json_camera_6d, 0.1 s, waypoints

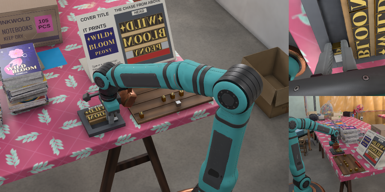R -137 93 1923, 0 75 67, -41 -61 68, 16. Camera 1378, -1 -75 -66
{"arm": {"position": [-0.137, 0.093, 1.923], "rotation": [-0.913, 0.274, -0.303, -0.409, -0.607, 0.681], "gripper": 0.016}}

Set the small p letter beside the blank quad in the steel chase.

{"arm": {"position": [-0.136, 0.093, 1.923], "rotation": [-0.911, 0.278, -0.304, -0.412, -0.610, 0.677], "gripper": 0.019}}
